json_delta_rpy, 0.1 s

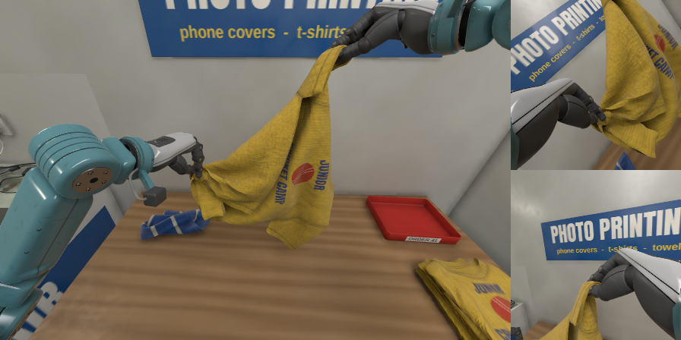R 552 -133 576, 33 77 -55, 91 -11 39, 0, tips 15 38 125, 22 49 125, 4 46 125. L 526 126 356, 43 -19 -88, -81 35 -47, 0, tips 6 -49 121, 20 -40 121, 5 -64 126. Base. Head 0 33. Camera 150 0 604, 84 0 -55, 0 -100 0

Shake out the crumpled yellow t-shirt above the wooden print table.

{"right": {"position": {"x": 0.0, "y": 0.0, "z": 3.6}, "rotation": {"roll": -0.4, "pitch": -0.2, "yaw": -0.1}}, "left": {"position": {"x": -2.3, "y": -11.8, "z": -12.5}, "rotation": {"roll": 0.2, "pitch": 0.3, "yaw": -1.0}}}
